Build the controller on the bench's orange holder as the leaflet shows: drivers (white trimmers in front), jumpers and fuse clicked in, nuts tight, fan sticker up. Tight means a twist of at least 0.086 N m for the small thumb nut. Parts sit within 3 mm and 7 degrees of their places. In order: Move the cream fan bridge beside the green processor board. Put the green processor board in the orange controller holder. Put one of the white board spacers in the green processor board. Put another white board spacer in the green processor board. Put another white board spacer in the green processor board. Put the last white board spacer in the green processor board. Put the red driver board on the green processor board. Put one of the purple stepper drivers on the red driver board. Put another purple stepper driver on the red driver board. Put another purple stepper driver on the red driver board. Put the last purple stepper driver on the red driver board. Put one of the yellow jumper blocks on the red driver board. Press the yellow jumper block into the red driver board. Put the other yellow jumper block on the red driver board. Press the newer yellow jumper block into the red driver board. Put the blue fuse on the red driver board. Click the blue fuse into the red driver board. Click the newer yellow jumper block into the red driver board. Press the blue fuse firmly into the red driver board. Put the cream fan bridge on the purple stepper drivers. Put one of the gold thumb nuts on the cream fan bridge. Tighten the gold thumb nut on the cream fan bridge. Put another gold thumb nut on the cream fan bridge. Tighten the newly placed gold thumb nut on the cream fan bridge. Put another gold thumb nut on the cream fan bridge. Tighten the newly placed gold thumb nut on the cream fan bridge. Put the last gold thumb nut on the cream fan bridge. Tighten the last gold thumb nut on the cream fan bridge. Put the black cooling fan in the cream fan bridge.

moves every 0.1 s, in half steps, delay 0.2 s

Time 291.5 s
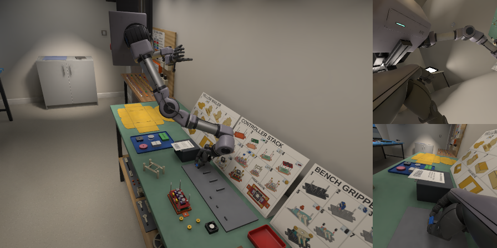C526 R530677487460591486480506598006t515531624i522560626m505544574r489540566l473538559e488599488 L507559613587482454549539578096t515512623i526395624m505394625r484394622l460398603e405581690

Rt504524491m500500497r500500497l500500498
R502496500i498477490m500500497l500500498
R502490500500500498500m500500497r500500497l500500498
R500482500497492488500t506523491m500500497r500500497l500500498
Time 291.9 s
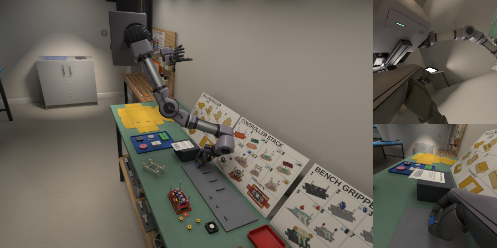C526 R530677487460590486480506598004t513533624i521559625m505544570r489540562l473538556e488599488 L507559613587482454549539578096t515512623i526395624m505394625r484394622l460398603e405581690

R494472501493484479500
R490462497489482475500t508523492i498477489m500500497r500501497l500501498
R491456493485486476500
R495454489483496480500i498476489m500500497l500501498
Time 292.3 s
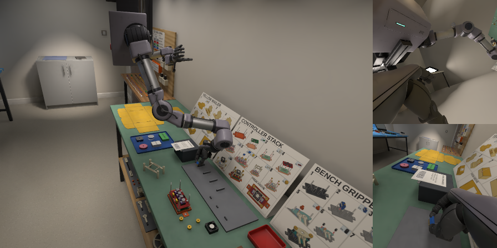C526 R530672487471594480474512596003t512533623i522559626m505544567r489540558l473538554e480602484 L507559614587482454549539578096t515512623i526395624m505394625r484394622l460398603e405581690

R492454487480504484500t507523491m500501498r500501499
R492454483476514487500
R491458479474522489500i498477489m500501499r500502499l500501499
R493468477477528493500
